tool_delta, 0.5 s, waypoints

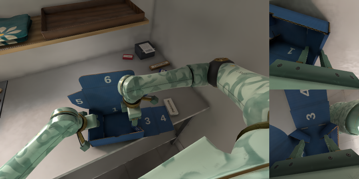R -8 540 279, 1 100 1, 20 1 -98, 68. L -190 562 246, 10 92 37, -97 18 -18, 36. Base. Camera 622, 0 78 63, 100 0 0

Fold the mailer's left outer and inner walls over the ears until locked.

R502501510499500500501 L506507525481473509492 B500500500
